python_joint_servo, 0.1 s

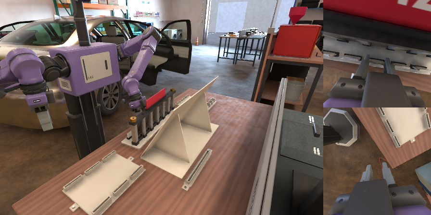R joints 149 99 51 120 -30 -144 17, 370 -430 211, 0 0 -100, 91 -42 0, 29. L joints 118 6 50 110 -82 -62 127, 458 3 41, 38 3 -92, 9 -100 0, 41. Torso joints 791. Base. Camera 992 -650 537, -49 75 -45, 84 54 -1
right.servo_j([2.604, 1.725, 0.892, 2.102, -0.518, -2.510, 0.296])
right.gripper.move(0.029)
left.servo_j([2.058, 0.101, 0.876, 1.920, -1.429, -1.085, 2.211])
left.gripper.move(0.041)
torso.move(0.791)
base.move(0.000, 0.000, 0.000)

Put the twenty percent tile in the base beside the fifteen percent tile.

left.servo_j([2.058, 0.098, 0.875, 1.923, -1.432, -1.084, 2.217])
left.gripper.move(0.056)
